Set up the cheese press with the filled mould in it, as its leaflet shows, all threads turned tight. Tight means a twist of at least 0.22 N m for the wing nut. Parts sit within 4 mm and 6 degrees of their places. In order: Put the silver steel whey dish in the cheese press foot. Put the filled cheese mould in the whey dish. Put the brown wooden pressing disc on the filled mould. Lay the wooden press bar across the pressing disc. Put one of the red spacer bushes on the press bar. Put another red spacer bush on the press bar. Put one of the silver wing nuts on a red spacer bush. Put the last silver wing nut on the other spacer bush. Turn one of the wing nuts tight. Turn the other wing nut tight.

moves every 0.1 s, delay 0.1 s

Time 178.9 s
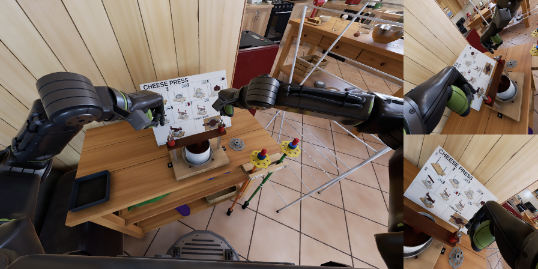C549 R520593355493598519467479592000t521544580i518547624m506543575r490540566l478539559e603551293 L468578326509598518458521412000t521456580i517452625m506456575r490460566l478461560e392580289 E502549

R512512499
R507511500
R503510499
R501509499
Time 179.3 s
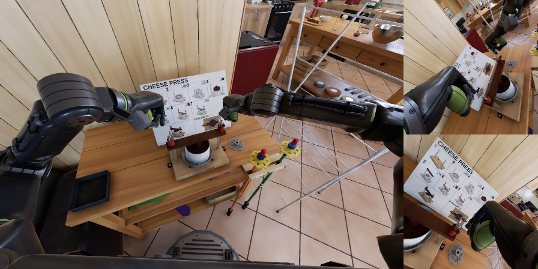C549 R523599355493598519467479592000t521544580i518547624m506543575r490540566l478539559e605553291 L468578326509598518458520412000t521456580i517452625m506456575r490460566l478461560e391580288 E502549

R500509498
R501505493
R501500488
R500499486
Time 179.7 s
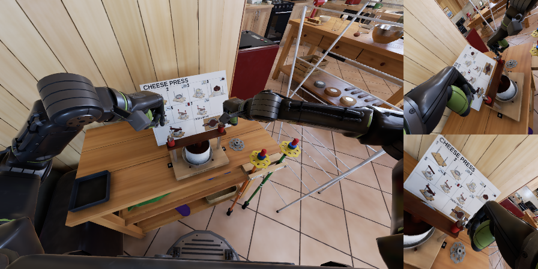C549 R524602353493598519467479592000t521544580i518547624m506543575r490540566l478539559e606555290 L468578325509598518458520412000t521456580i517452625m506456575r490460566l478461560e391580288 E502549

R497499487
R496499491
R495499494
R493499495
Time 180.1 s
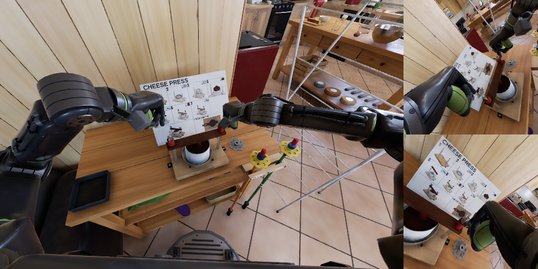C549 R523602350493598520467479592000t521544580i517549625m506543575r490540566l478539559e606556290 L468578326509598518458520412000t521456580i517452625m506456575r490460566l478461560e391580288 E502549

R492499495i500499499
hold
Ri500498499
Ri499500500
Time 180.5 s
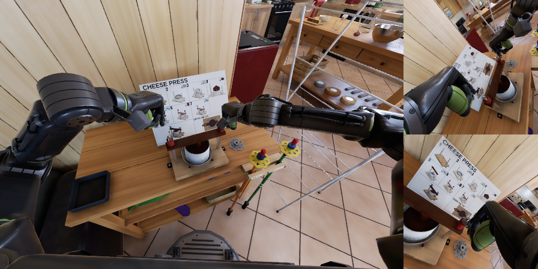C549 R522602349493598520467479592000t521544580i517548625m506543575r490540566l478539559e605556290 L468578325509598518458520412000t521456580i517452625m506456575r490460566l478461560e391580288 E502549

Ri500499500
hold
R499499499
R503498501i500498499
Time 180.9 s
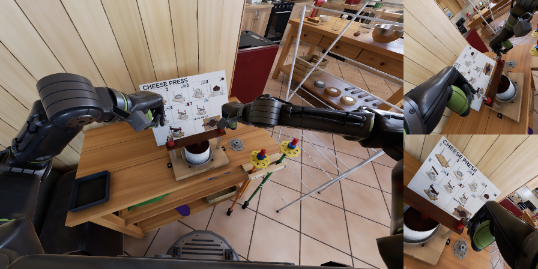C549 R522602349493598520467479592000t521544580i517549625m506543575r490540566l478539559e606556290 L468578325509598518458520412000t521456580i517452625m506456575r490460566l478461560e391580288 E502549

R503493501i500498499
R501487500i500498499
R501482500e499487500
R501479500
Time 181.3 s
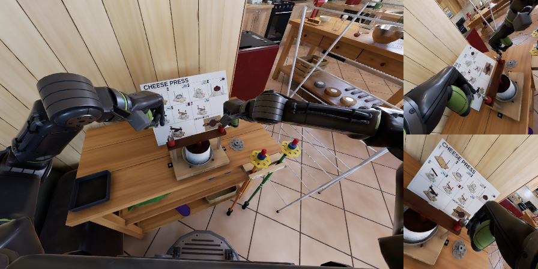C549 R523597350493598519467479592000t521544580i517546624m506543575r490540566l478539559e607553290 L468578326509598518458521412000t521456580i517452625m506456575r490460566l478461560e391580288 E502549

R504481501
R507486501
R506492501
hold
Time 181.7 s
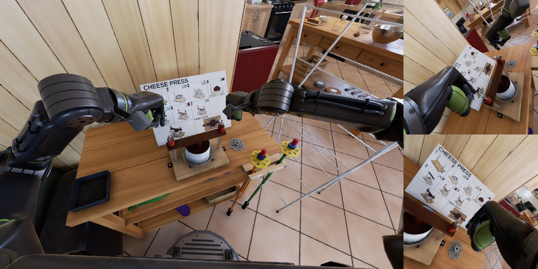C549 R525592350493598519467479592000t521544580i517546624m506543575r490540566l478539559e608550288 L468578326509598518458521412000t521456580i517452625m506456575r490460566l478461560e391580288 E502549

hold
hold
R510496497 L492493496
R522494496 L484486493
R532491495 L476479489
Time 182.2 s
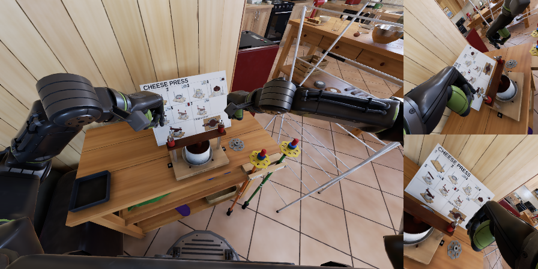C549 R528591350493598519467479592000t521544580i517546624m506543575r490540566l478539559e612550285 L465577325509598518458521411000t521456580i517452625m506456575r490460566l478461560e389578286 E502549

R538491494 L473477488
R541490494 L476480490
R540490494 L483485493
R532492496 L491492496
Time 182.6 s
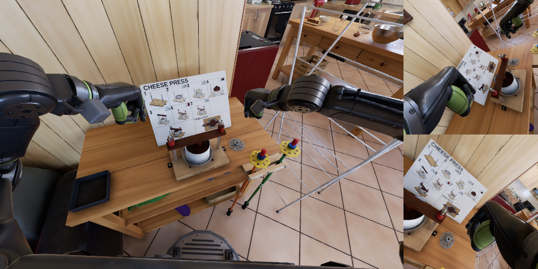C549 R545587348493598520467479592000t521544580i517546624m506543575r490540566l478539559e621550272 L455568321509598519458521412000t521456580i517452625m506456575r490460566l478461560e381573280 E502549

R523494497
R512497498
R504499499
hold
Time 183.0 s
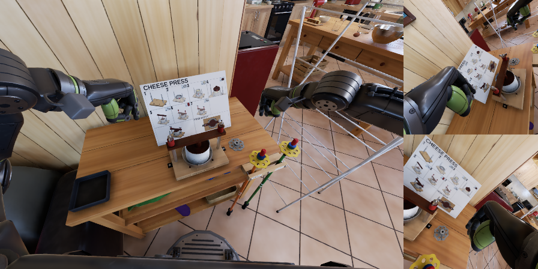C549 R553585347492598520467479592000t521544580i517546624m506543575r490540566l478539559e624550267 L454567321509598518458520412000t521456580i517452625m506456575r490460566l478461560e381573280 E502549

hold
hold
hold
hold
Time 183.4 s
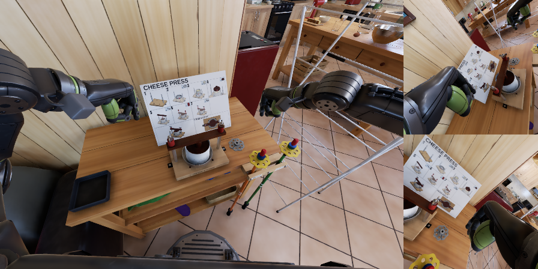C549 R553585347493598520467479592000t521544580i517546624m506543575r490540566l478539559e624550267 L454567321509598518458520411000t521456580i517452625m506456575r490460566l478461560e381573280 E502549

hold
hold
hold
hold
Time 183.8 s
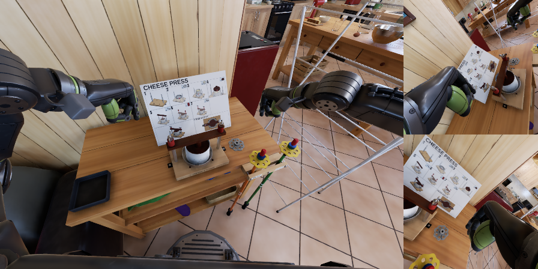C549 R553585347493598520467479592000t521544580i517546624m506543575r490540566l478539559e624550267 L454567321509598518458520412000t521456580i517452625m506456575r490460566l478461560e381573280 E502549

done
